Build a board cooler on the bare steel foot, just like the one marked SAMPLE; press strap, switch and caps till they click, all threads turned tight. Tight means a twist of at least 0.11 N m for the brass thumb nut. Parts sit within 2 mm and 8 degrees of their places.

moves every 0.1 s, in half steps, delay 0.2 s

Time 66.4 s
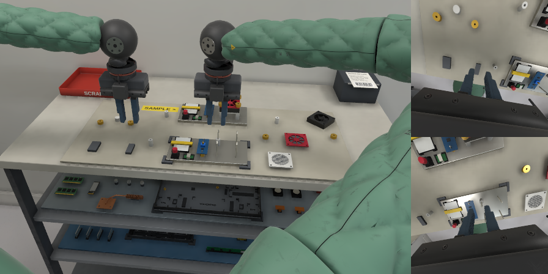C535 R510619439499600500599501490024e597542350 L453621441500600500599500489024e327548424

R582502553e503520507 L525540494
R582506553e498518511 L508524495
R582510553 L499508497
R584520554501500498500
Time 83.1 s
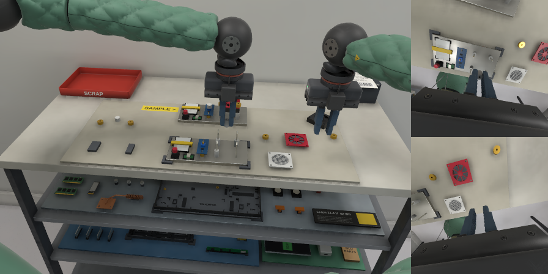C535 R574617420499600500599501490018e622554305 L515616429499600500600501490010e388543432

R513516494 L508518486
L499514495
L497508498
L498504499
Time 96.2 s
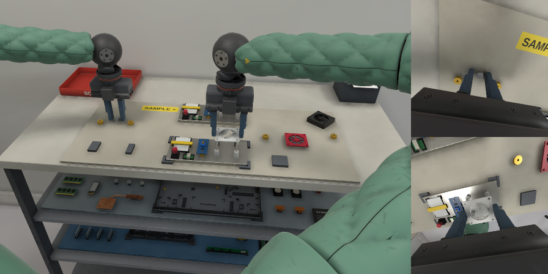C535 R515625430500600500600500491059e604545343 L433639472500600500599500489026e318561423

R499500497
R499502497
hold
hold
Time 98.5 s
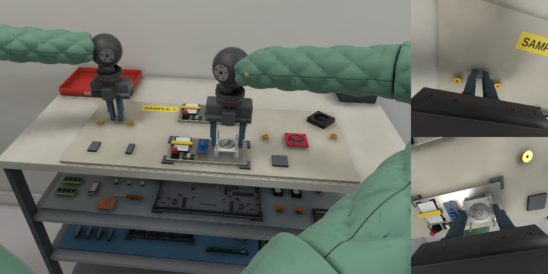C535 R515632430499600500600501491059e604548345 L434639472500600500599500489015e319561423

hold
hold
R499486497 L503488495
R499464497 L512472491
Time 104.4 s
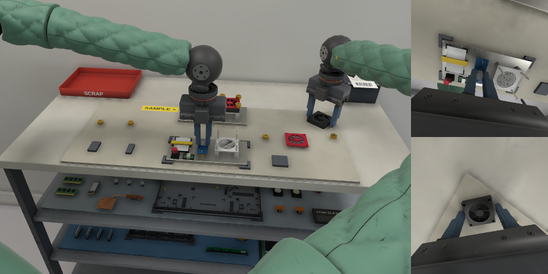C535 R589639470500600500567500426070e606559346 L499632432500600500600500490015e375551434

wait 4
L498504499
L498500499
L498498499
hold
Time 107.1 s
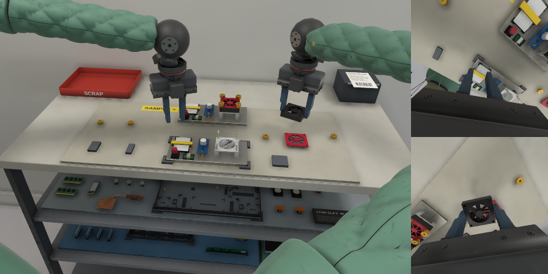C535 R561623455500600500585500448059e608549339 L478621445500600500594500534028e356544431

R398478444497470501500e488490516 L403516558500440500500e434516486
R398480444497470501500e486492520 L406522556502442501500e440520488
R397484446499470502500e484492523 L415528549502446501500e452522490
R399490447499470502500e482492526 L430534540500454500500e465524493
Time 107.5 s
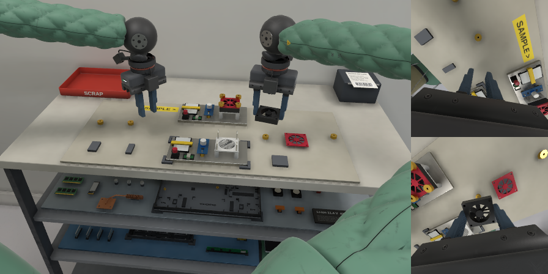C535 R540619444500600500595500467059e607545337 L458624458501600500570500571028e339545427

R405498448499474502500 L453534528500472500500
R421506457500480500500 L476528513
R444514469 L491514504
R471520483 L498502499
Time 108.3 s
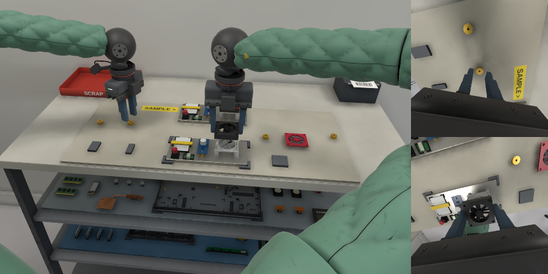C535 R514622430500600500599500490059e603544343 L444633466500600500549500587028e328549425

hold
hold
hold
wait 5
R501498498
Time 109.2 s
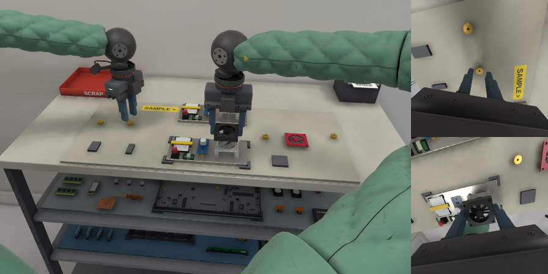C535 R514623430500600500599500490059e603544343 L445633466500600500549500587028e328549425

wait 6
R501498498
R503500499500498500500
R501504498e494504510
R499506497
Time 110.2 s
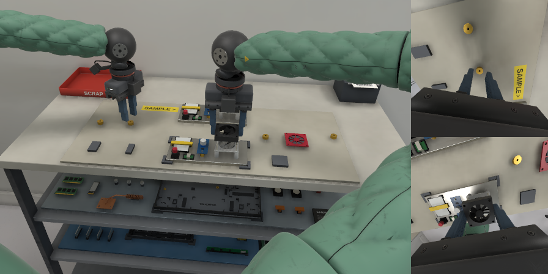C535 R514623430500600500599500490059e603545343 L445633466500600500549500587028e328549425

R498504499
R498502499
hold
hold
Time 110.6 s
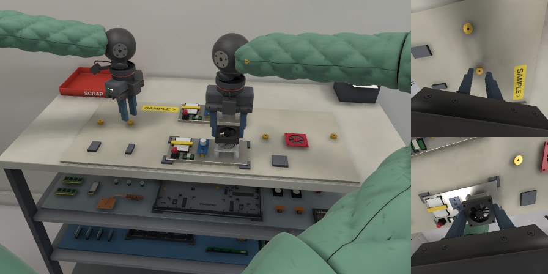C535 R515625430500600500600500491059e603545343 L445633466500600500549500587028e328549424

hold
R499506497
R499516497
R499522497
R499522497
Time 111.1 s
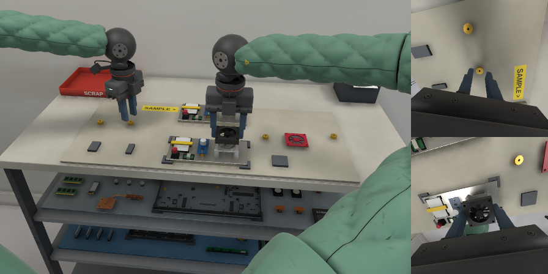C535 R514626430500600500600500491059e603545343 L445633466500600500549500587028e328549424

R499514497
R499506497
hold
R498500499
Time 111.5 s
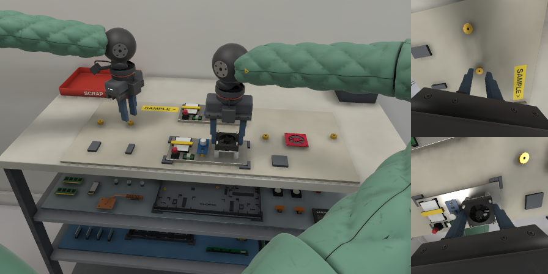C535 R515631430500600500600500491059e604548344 L445633466500600500549500587028e328549424

hold
hold
hold
R501500498500500500511
hold
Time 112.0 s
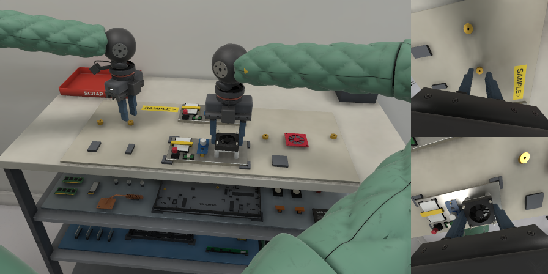C535 R514631430500600499600500491059e603548345 L445633466500600500549500587028e328549425

hold
hold
R498492499
R498476499
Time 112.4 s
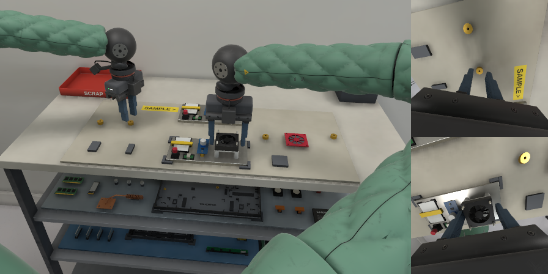C535 R515631430500600499600500491070e603548345 L445633466500600500549500587028e328549425

R503458499e495484501
R523448504
R548452510
R578468518
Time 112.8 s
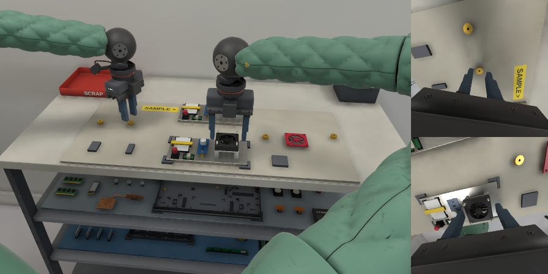C535 R515626431500600500600500491070e603546344 L445633466500600500549500587028e328549425

R599484526e522514471
R607500527500502500500
R609508528
R606520526
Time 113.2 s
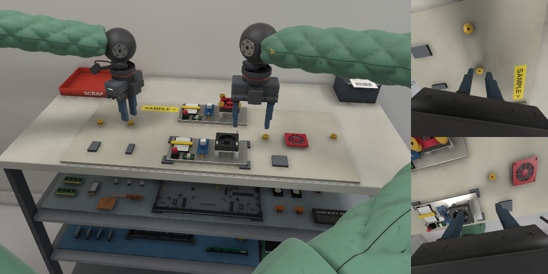C535 R533620435500600499600500491070e608546336 L445633466500600500549500587028e328549425

R601526525e513526489
R589534523e508526498
R575538519e505526503
R547536511
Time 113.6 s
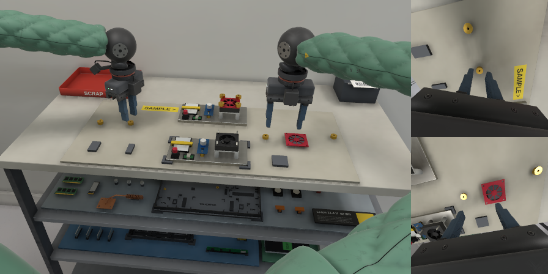C535 R555625441499600499599501490070e613551330 L445633466500600500549500587028e328549425

R523528504
R506516501
hold
hold
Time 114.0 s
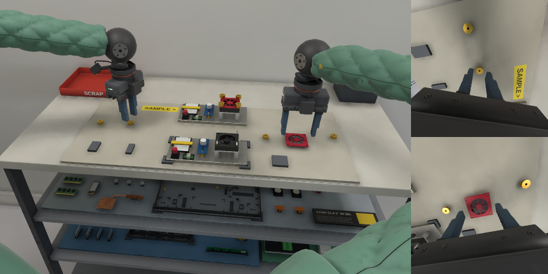C535 R564633443500600499599500490070e614555329 L445633466500600500549500587028e328549425

hold
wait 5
R497494498
hold
R497496498
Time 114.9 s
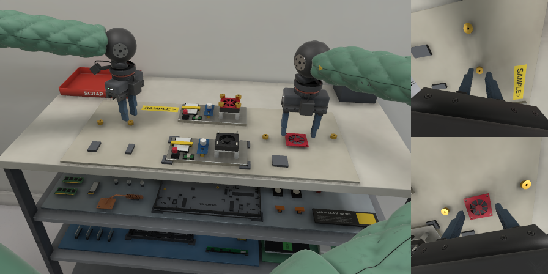C535 R565633443500600499599500490070e614556329 L445633466500600500549500587028e328549425

hold
hold
R498508499 L498510499
R497518498 L498520499
R496520500 L498524499
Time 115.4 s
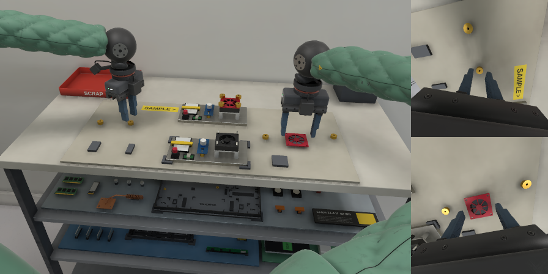C535 R564633443500600500599500490070e614555329 L445633466500600500549500587028e328549425

R498512499 L498518499
R498506499 L497512498
R499502497 L498506496
R498500499
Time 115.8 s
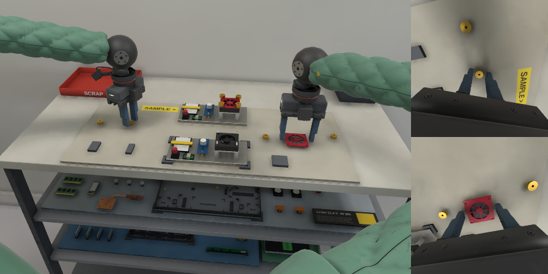C535 R564638444500600499599500490070e614557329 L445638466500600500549500587028e328552425

R498498499
L498498499
hold
R497496498502500501477
hold
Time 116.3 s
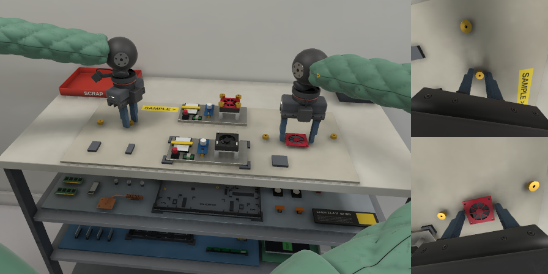C535 R564638444500600499599500490070e615558330 L445639466500600500549500587028e328552425

hold
hold
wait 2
R490480497
R479464492e489482514
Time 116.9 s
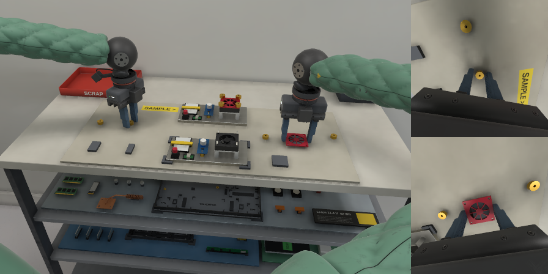C535 R564638443499600500599501490059e615558329 L445639466500600500549500587028e328552426

R454452487e485478521
R431448480e483480525
R412450476498500499500e480478530
R409456474e478480533
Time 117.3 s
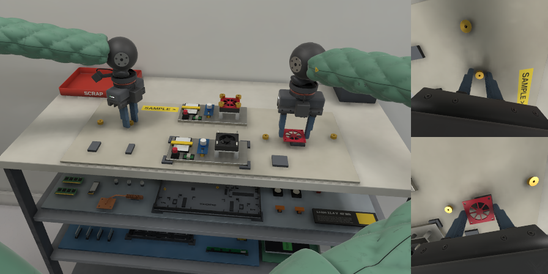C535 R560633442499600500599501490059e614554329 L445639466500600500549500587028e328552425

R405460476e477480535
R404468473e473480538
R401474471e471480541
R404478473e470482543
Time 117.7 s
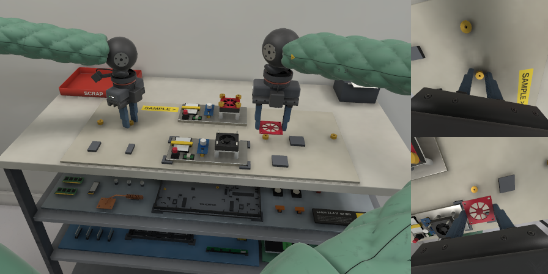C535 R541624437500600500599500490059e611549333 L445639466500600500549500587028e328552426

R412486476e470484543
R428498480
R451508485
R473514491
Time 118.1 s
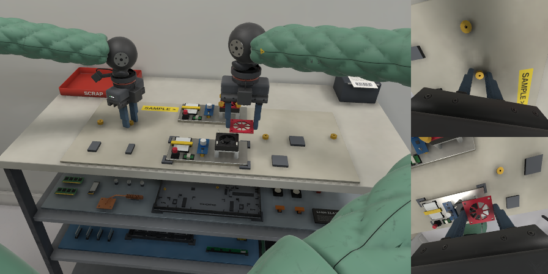C535 R522620432500600500599500490059e605543339 L445639466500600500549500587028e328552426

R490514494
R498510496
R499506497
R498504499
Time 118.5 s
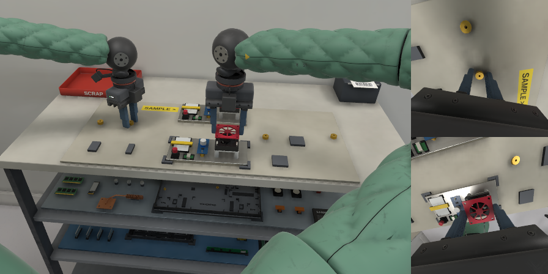C535 R514623430500600499599500490059e603544343 L445639466500600500549500587028e328552426

hold
hold
hold
hold
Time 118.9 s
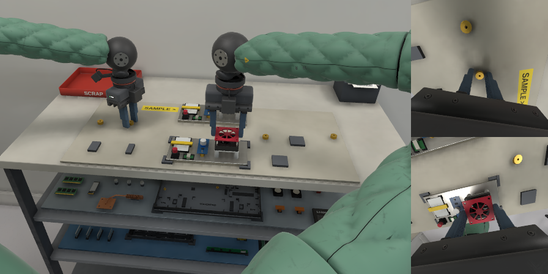C535 R514624430500600499599500490059e603545343 L445639466500600500549500587028e328552426

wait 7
R501498498
hold
hold
hold
R499498497
R499500497
R499504497
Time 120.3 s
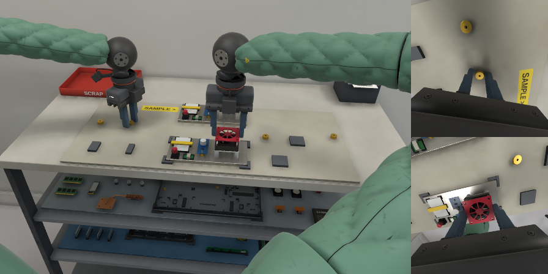C535 R515624430500600499599500490059e603545343 L445639466500600500549500587028e328552426

R499504497
R499502497
R499500497
R501502498
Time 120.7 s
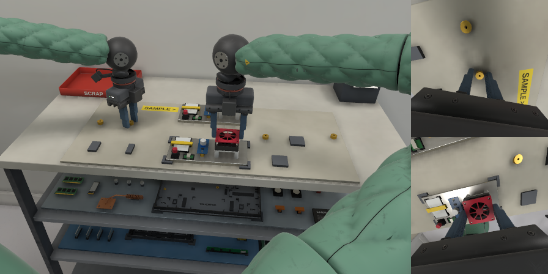C535 R515625430500600500599500490059e603545343 L445639466500600500549500587028e328552426

R500502500
hold
hold
R499498497
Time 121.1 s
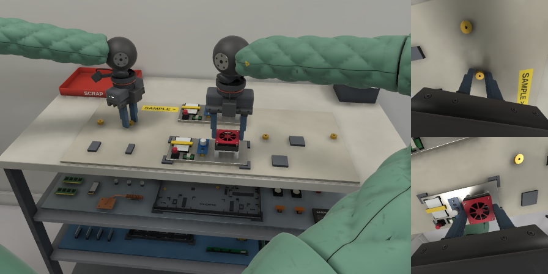C535 R515626430500600500599500490059e604546343 L445639466500600500549500587028e328552426

hold
R499498497 L498498499500500500480
R499502497
R499508497
R499508497 L499496497
R501506498
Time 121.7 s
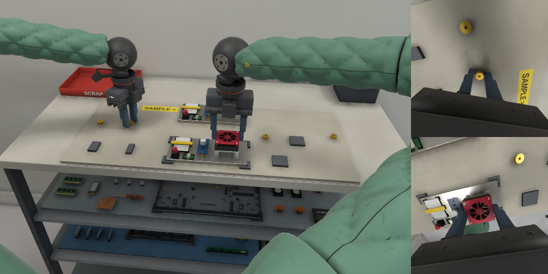C535 R515627430500600500599500490059e604546343 L444639466500600500549500587017e328552426

hold
hold
hold
hold
R499506497 L501498498
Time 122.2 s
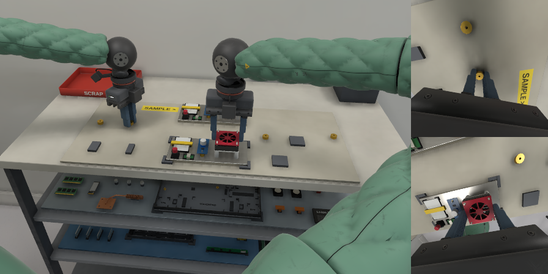C535 R515627430500600500599500490059e604546343 L444639466500600500549500587016e328552426

L503498499
hold
hold
hold
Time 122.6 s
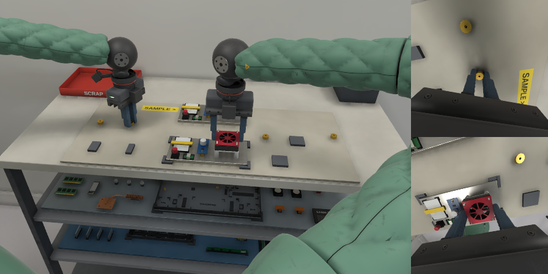C535 R515627430500600500599500490059e604546343 L445639466500600500549500587016e329553426

R500502500
R500500500
R498500499500498500500
hold
R498498496500500500500
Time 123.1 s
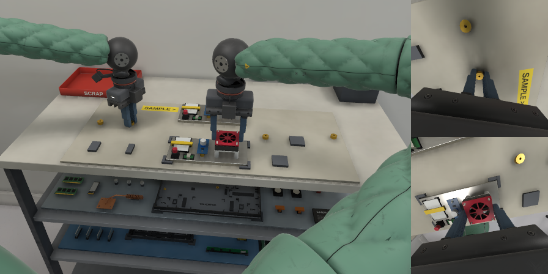C535 R515627430500600500599500490059e604547344 L445639466500600500549500587016e329553426

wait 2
R500498496
R502498497
hold
R501498498
